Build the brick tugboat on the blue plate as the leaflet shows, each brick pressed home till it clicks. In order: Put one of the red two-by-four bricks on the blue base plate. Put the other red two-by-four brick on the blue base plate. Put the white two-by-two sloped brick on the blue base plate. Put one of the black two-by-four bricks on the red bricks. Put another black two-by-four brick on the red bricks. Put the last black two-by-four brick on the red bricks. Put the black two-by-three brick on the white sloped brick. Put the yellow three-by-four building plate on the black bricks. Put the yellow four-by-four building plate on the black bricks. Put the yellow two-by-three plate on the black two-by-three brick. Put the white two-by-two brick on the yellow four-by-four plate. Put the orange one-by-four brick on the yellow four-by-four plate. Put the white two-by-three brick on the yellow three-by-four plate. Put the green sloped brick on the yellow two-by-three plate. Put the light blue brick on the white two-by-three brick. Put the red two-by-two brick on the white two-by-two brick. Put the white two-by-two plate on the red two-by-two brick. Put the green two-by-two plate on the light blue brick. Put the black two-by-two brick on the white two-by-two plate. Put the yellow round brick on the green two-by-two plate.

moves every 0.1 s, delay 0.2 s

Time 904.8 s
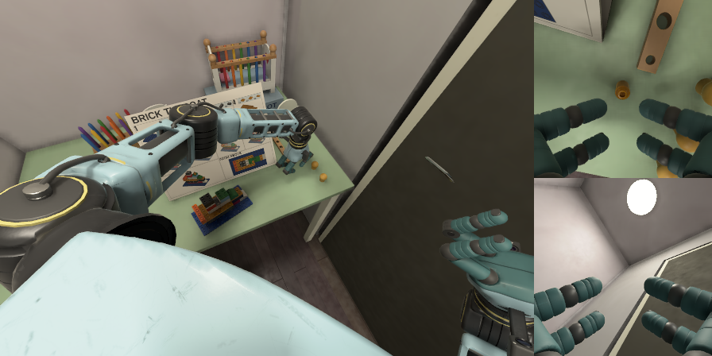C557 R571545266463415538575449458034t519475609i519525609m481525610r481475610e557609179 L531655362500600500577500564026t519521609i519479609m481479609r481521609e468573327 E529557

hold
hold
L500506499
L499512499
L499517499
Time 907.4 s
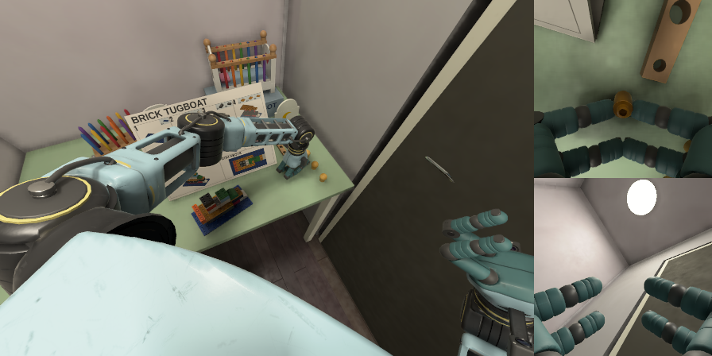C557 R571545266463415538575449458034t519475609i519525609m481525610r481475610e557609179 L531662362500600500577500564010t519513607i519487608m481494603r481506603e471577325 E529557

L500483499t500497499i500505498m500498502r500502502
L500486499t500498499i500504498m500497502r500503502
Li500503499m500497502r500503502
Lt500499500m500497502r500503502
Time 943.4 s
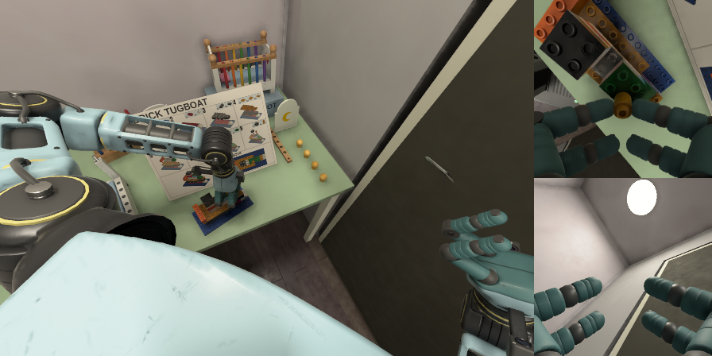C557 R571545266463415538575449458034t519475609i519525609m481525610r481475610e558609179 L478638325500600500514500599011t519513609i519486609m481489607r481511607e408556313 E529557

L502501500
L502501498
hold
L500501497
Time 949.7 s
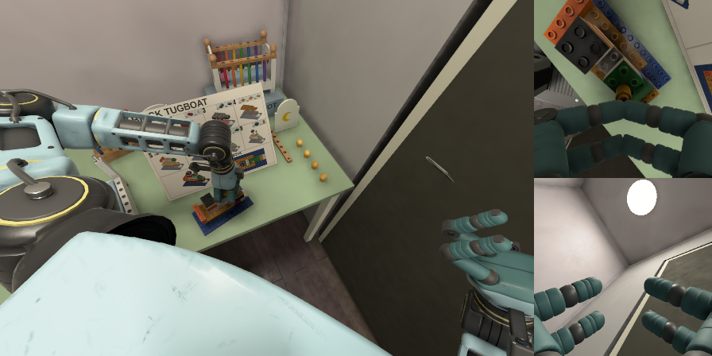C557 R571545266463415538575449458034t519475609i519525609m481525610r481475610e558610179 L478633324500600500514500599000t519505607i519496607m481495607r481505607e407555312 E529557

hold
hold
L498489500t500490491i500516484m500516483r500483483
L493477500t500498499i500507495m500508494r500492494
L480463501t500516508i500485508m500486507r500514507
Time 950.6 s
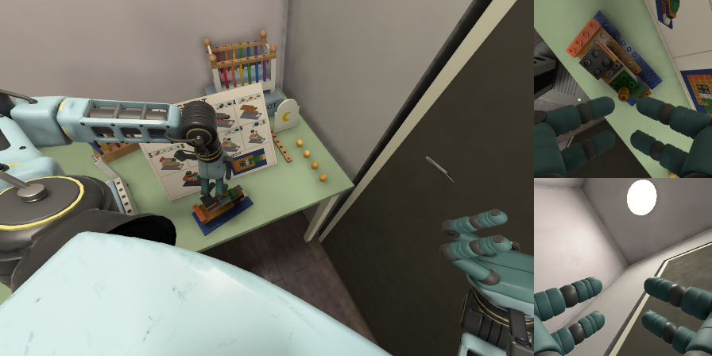C557 R571545266463415538575449458034t519475609i519525609m481525610r481475610e558609179 L471619325500600501514499599031t519525616i519478616m481478616r481522616e401550306 E529557

L457458500
L466470500t500501500i500499500m500499500r500501500
L475482501
L484498501t500499500i500501500m500501500
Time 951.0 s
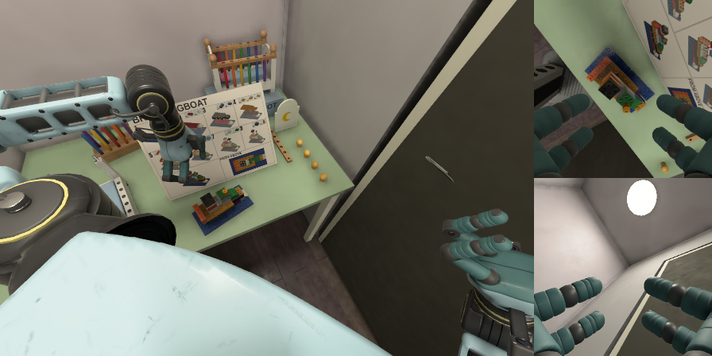C557 R571545266463415538575449458034t519475609i519525609m481525610r481475610e558610179 L456603325501600501514499599059t519538619i519462619m481462619r481538619e391544287 E529557

L491509500r500499500
L495512500
hold
hold
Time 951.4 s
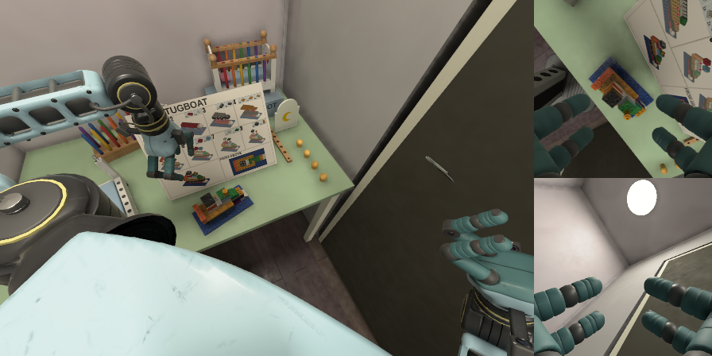C557 R571545266463415538575449458034t519475609i519525609m481525610r481475610e558609179 L451602326500600500514500599058t519537619i519463619m481463619r481537619e389543280 E529557

hold
hold
hold
hold
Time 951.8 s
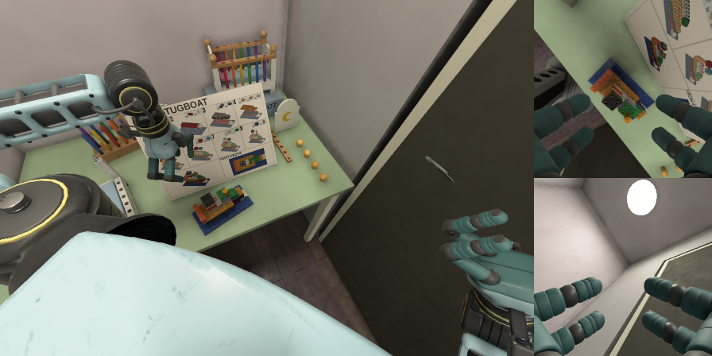C557 R571545266463415538575449458034t519475609i519525609m481525610r481475610e558610179 L450603326500600500514500599058t519537619i519463619m481463619r481537619e389543280 E529557

hold
hold
hold
hold
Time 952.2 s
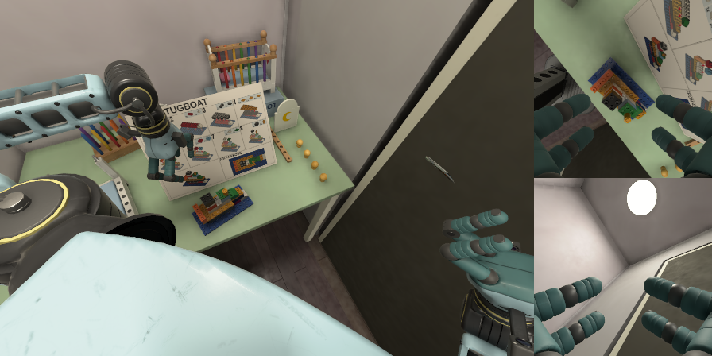C557 R571545266463415538575449458034t519475609i519525609m481525610r481475610e558609179 L450603326500600500514500599058t519537619i519463619m481463619r481537619e389543280 E529557

hold
hold
hold
hold
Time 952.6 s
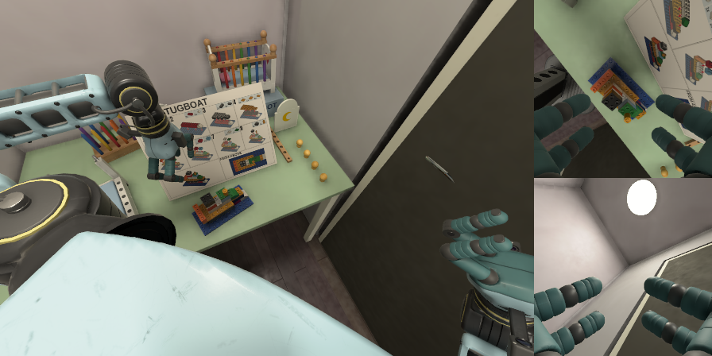C557 R571545266463415538575449458034t519475609i519525609m481525610r481475610e558609179 L450603326500600500514500599058t519537619i519463619m481463619r481537619e389543280 E529557

done
